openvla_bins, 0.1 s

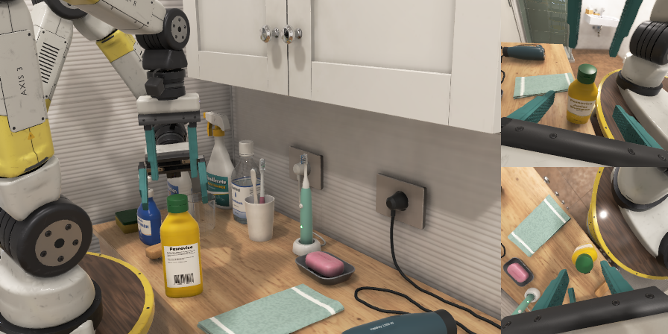R -144 9 1076, 4 96 27, -99 7 -9, 61. L -155 66 1170, 15 71 -68, -99 11 -10, 110. Camera 549, -4 -96 -27

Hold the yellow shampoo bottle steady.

128 129 128 128 127 127 143 128 129 127 126 127 129 255
